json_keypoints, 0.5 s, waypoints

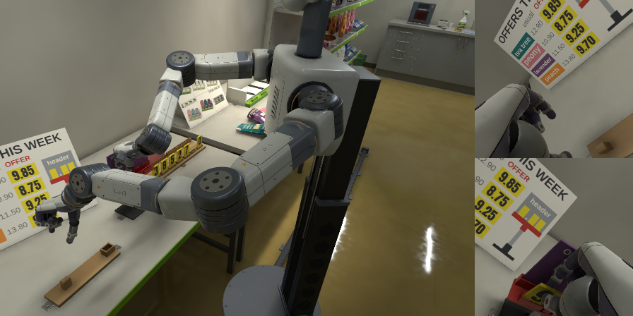R 595 -23 199, 16 -15 -98, 72 -65 22, 0, tips 15 36 124, 16 57 125, 7 45 63, -10 43 56, -22 42 51. L 706 250 191, 17 20 -97, -82 57 -2, 32, tips 15 -14 124, 15 -79 125, 6 -43 74, -10 -40 66, -21 -39 60. Base. Camera 382 920 831, -14 -84 -52, -99 12 8
{"right": {"points": [575.8, -5.0, 316.0, 587.4, -16.4, 196.7, 602.2, -29.8, 201.2], "thumb": [15.1, 35.9, 124.2], "index": [16.3, 57.1, 125.4], "middle": [6.7, 45.5, 63.0], "ring": [-10.5, 43.1, 56.0], "little": [-22.1, 41.9, 50.7]}, "left": {"points": [685.7, 226.5, 307.0, 684.3, 265.3, 190.5, 726.9, 235.6, 191.7], "thumb": [14.9, -14.4, 124.1], "index": [14.9, -79.2, 125.4], "middle": [6.2, -43.4, 74.3], "ring": [-9.7, -40.3, 65.8], "little": [-21.1, -39.0, 59.5]}, "base": [0.0, 0.0, 0.000]}

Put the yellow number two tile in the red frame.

{"right": {"points": [513.8, -59.0, 321.0, 521.8, -67.1, 200.8, 541.8, -85.2, 206.5], "thumb": [15.0, 30.5, 124.2], "index": [15.3, 63.1, 125.4], "middle": [6.8, 42.2, 71.9], "ring": [-10.4, 40.7, 62.6], "little": [-21.9, 40.3, 57.3]}, "left": {"points": [685.4, 226.5, 307.2, 684.0, 265.4, 190.7, 726.8, 235.5, 191.9], "thumb": [14.9, -14.6, 124.1], "index": [14.9, -79.1, 125.4], "middle": [6.2, -43.6, 73.7], "ring": [-9.8, -40.3, 65.3], "little": [-20.9, -38.9, 59.6]}, "base": [-0.1, -0.1, 0.000]}
